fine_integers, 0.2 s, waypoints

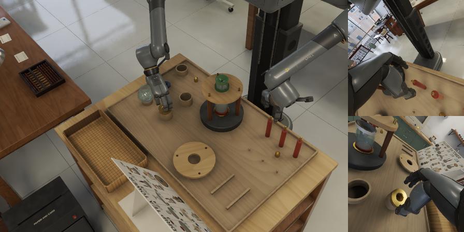R 615 39 100, 1 2 -100, 25 97 2, 71, tips 17 3 124, 28 91 125, 6 90 125, -13 40 67. L 350 405 168, 0 0 -100, 50 87 0, 64, tips 17 -6 124, 27 -87 125, 6 -87 124, -13 -40 66. Base. Camera 1092 943 1173, -33 -57 -75, -81 58 -9
61484,3915,10026,3909,31102,271,7147,1684,252,12388,2756,9052,12462,560,9046,12493,-1310,4024,6667,35006,40504,16790,8085,30321,42,6367,1681,-648,12359,2720,-8670,12465,560,-8659,12440,-1311,-4022,6634,0,0,0

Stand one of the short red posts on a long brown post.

61463,3943,10001,3907,31102,275,7154,1700,262,12391,2738,9057,12458,560,9068,12494,-1323,4050,6590,35130,40493,15373,8149,30304,41,5129,1681,-1497,12359,2620,-7820,12465,560,-7809,12440,-1333,-4028,6570,12,0,1
